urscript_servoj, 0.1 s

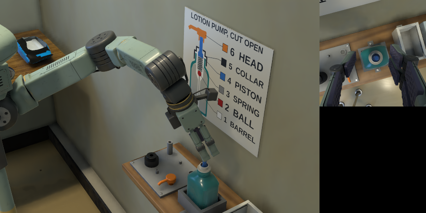R joints 35 114 80 80 93 99 -79, 409 -598 209, 33 -26 -91, -60 -80 1, 58. Torso joints 570. Camera -367 -1035 871, 68 51 -53, 60 -80 0
servoj([0.6132, 1.9811, 1.3953, 1.4021, 1.6209, 1.7210, -1.3734])
rq_move(131)
set_torso([0.570])

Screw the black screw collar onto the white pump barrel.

servoj([0.5241, 1.9811, 1.3323, 1.4645, 1.5484, 1.7652, -1.4745])
set_torso([0.569])
